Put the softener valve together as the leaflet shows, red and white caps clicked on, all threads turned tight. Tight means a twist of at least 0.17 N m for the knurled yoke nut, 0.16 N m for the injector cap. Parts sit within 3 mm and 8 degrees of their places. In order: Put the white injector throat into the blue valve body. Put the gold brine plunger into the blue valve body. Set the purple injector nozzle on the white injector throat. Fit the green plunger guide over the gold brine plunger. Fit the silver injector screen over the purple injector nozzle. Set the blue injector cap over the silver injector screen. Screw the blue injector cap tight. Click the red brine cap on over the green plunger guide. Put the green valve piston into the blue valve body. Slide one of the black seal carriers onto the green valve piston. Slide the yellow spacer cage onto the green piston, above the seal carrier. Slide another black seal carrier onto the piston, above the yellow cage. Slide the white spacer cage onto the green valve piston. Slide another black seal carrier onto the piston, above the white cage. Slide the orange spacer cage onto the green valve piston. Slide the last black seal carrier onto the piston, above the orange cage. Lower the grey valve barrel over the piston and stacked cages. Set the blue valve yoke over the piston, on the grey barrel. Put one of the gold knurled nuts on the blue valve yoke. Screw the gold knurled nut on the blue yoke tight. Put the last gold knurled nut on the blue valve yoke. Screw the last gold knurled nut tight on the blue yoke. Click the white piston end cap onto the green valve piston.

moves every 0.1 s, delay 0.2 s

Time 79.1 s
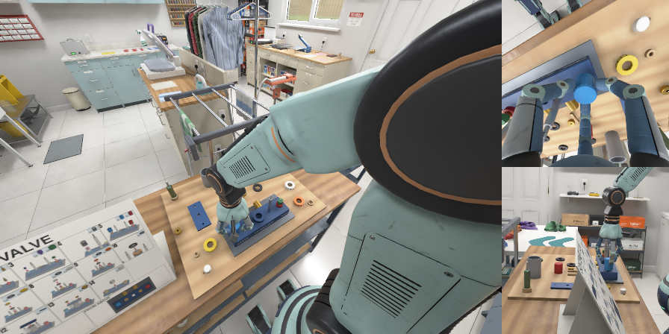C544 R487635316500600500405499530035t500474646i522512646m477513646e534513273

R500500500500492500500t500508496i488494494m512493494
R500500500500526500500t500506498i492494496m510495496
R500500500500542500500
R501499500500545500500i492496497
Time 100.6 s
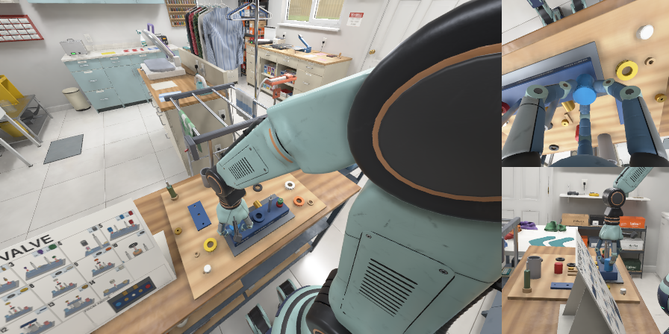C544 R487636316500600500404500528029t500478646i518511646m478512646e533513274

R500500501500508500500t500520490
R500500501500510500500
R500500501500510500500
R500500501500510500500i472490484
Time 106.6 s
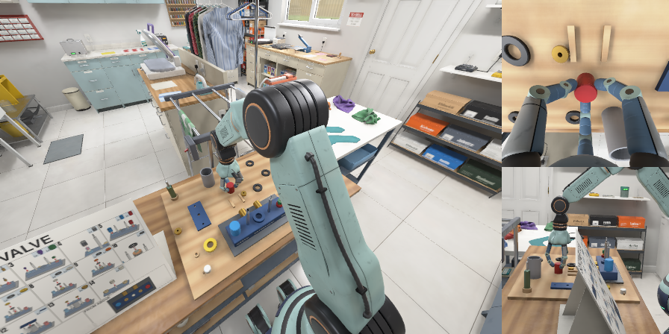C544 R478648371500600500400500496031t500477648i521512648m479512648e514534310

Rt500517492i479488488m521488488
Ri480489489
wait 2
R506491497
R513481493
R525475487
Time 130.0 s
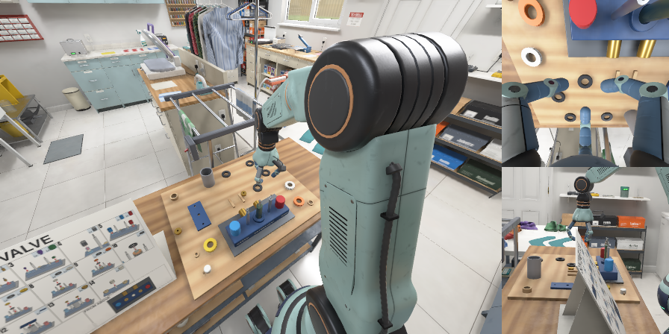C544 R515628366500600499400500496051t500465637i528516634m471517635e531520295

R504518526501500500500t500498502i501500500m499500500
R504518526t500500499i499500500m500500499
R505518526t500501497i502501501m498502501
R505518526
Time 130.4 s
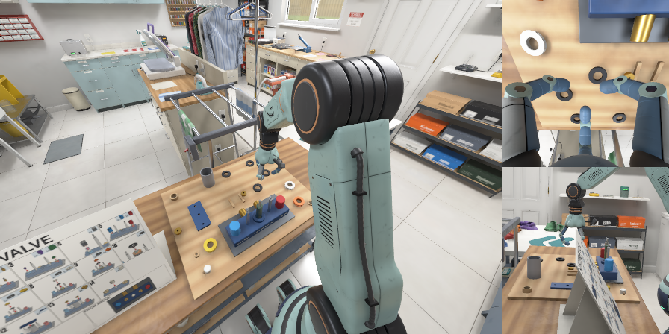C544 R517635376500600499400500497048t500466637i527515633m473515634e530527306

R504518525
R504516523m499500500
R504514521
R503512518
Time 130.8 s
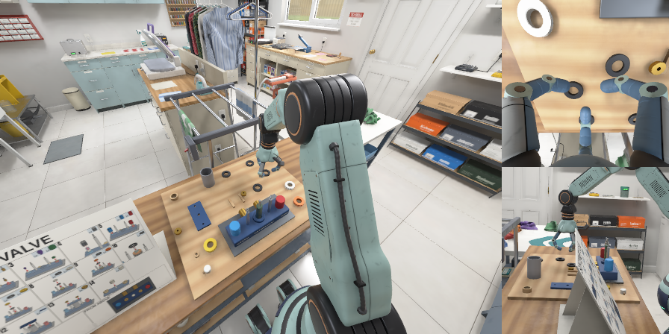C544 R519644389500600499400500497050t500467635i528516634m472517634e530535317

R502511514
R502509509
R501508504
hold
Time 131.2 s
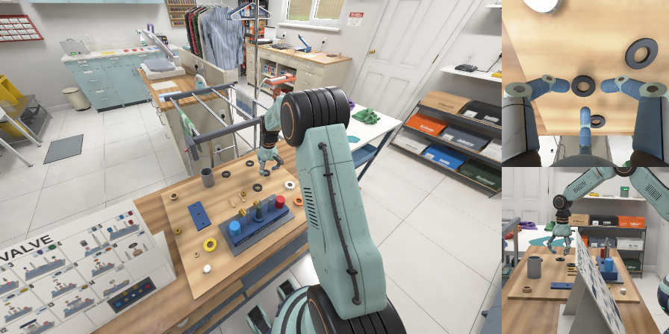C544 R520650397500600499400500497050t500467634i529516634m471517634e530542324

hold
R500500500
hold
R500502500
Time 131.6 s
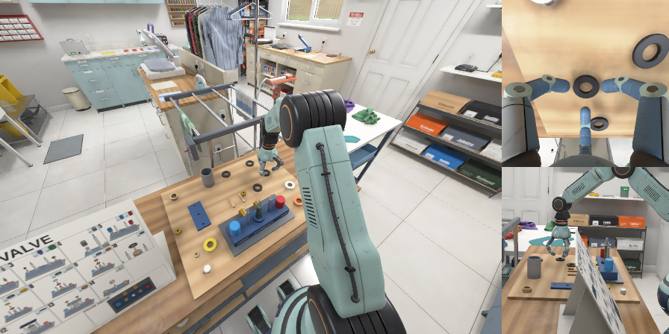C544 R521652398500600500400500497050t500467634i529516634m471517634e530543325

R499508500
R499514500
R500515500
R500512500
R500507500
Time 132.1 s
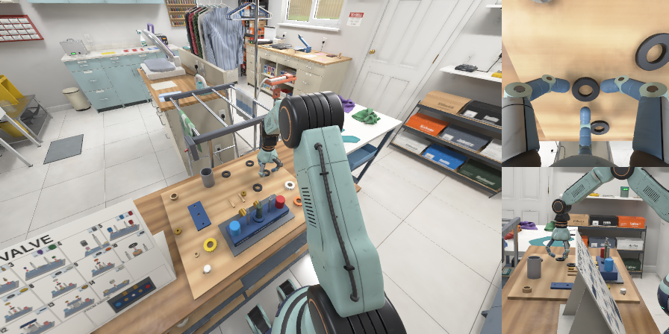C544 R520655398500600500400500497050t500467634i529516634m471517634e530544327

hold
hold
Rt500505499i496498499m505497499
hold
Ri496498499
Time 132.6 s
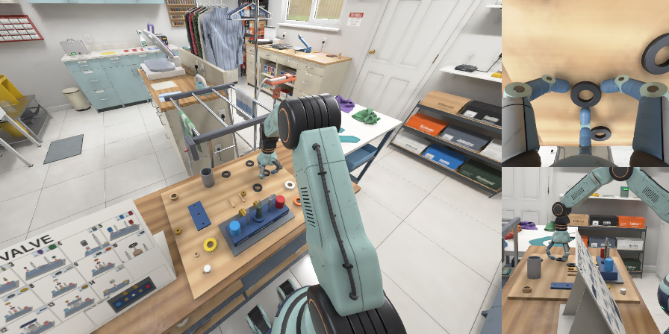C544 R520658399500600500400500497050t500467634i529516634m471517634e530546328

Ri495497500m505497500
Rt500498501i497498499m503498499
Rt500503498i491495495m509495495
R500502500t500509495i486492491m514492491
Rt500511495i484492491m516492491
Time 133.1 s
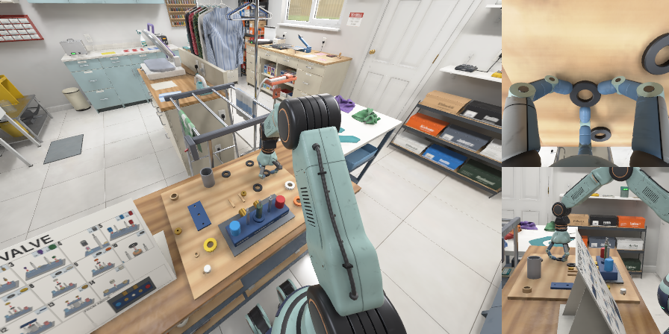C544 R520658399500600500400500497041t500470633i525514633m476513633e530546328

Rt500510496i485493492m515493492
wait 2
R499491494
R498481486
R495473475
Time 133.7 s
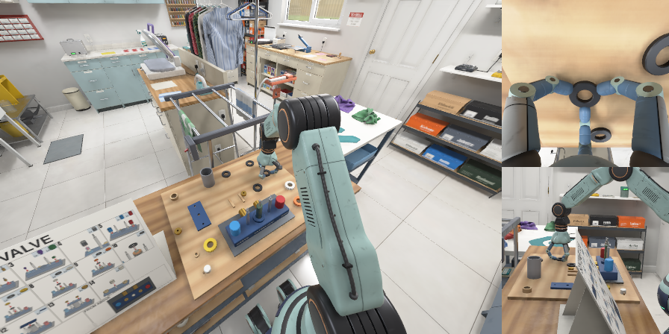C544 R520658398500600500400500497038t500472632i524513631m477512631e530546328

R493470465
R493467459
R493467457
R492466455
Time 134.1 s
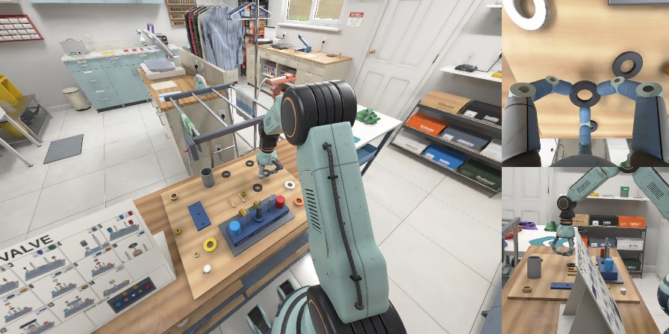C544 R518648388500600501400500497038t500472632i524513631m477513631e529535318

R492466455
R492465456
R492465456
R492466456
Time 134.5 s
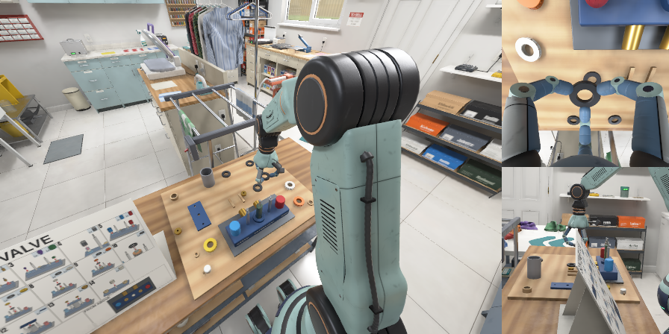C544 R516635372500600501400500497038t500472632i524513631m477513631e531522298

R492466456i486492492m514492492
R492465456
R492468456
R492482457
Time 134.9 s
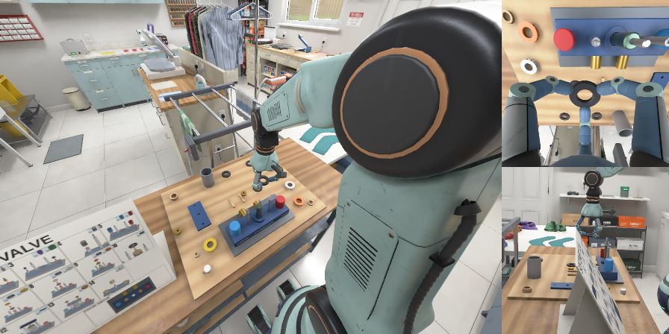C544 R512621353500600501400500497038t500472632i524513631m477513631e535513277

R493499461
R495520476
R498535491
R499534499
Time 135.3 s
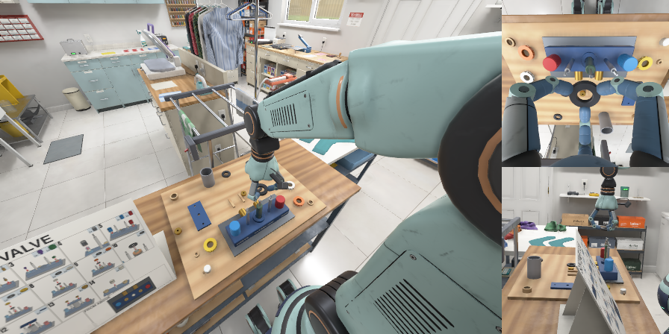C544 R508611332500600501400500497038t500472632i524513631m477512631e541511261

R499523501
R500511500
hold
hold
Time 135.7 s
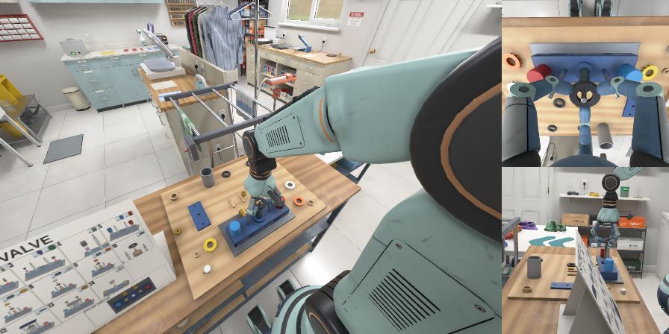C544 R508624330500600500400500497038t500472632i524513631m477512631e539511266

R500500500
hold
R500501501
R501502501
R501504500
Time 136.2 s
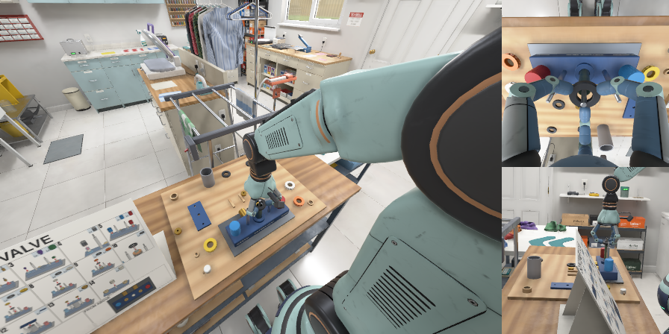C544 R508625330500600500400500497038t500472632i524513631m477512631e539511266

R500505500
R499506500t500510495i487492493m513491493
R500506500
R500504500
